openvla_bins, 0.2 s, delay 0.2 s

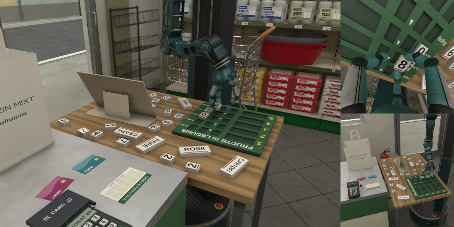R 206 -37 1130, -6 90 43, -89 -24 38, 46, tips 0 -33 152, 26 15 153, -26 15 153. Base. Camera 500, 0 -91 -42

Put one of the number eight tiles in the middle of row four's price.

129 131 130 129 129 128 54 128 128 128 128 128 128 128 128 128 128 128 128
